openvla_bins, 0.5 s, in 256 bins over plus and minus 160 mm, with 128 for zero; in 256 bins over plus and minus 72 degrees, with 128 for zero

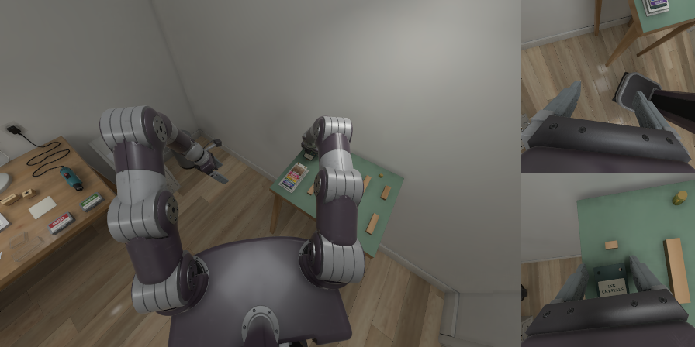R 287 -128 971, 29 15 95, 82 47 -33, 75. L -176 -4 788, 43 44 79, 38 70 -60, 94. Base. Camera 761, 0 -56 -83

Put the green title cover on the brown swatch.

128 128 129 128 128 128 95 128 128 128 128 128 128 255 128 128 128
